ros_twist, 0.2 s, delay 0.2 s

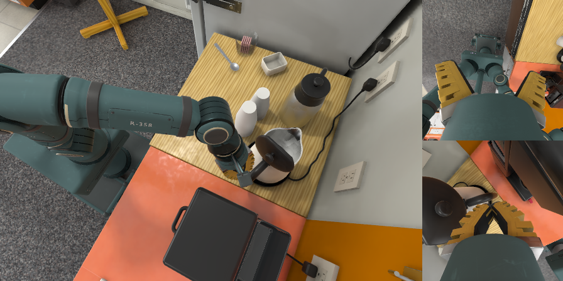R 199 -677 272, -10 -41 -91, -89 45 -11, 0. L 389 -53 505, 0 0 -100, 0 -100 0, 87. Camera 87 -686 814, 25 19 -95, 48 -87 -5

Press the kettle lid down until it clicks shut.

right_twist: {linear: {x: 0.129, y: -0.079, z: 0.017}, angular: {x: 0.10, y: 0.07, z: -0.07}}
right_gripper: {position: 0.000}
left_twist: {linear: {x: 0.000, y: 0.000, z: 0.000}, angular: {x: 0.00, y: 0.00, z: 0.00}}
left_gripper: {position: 0.087}
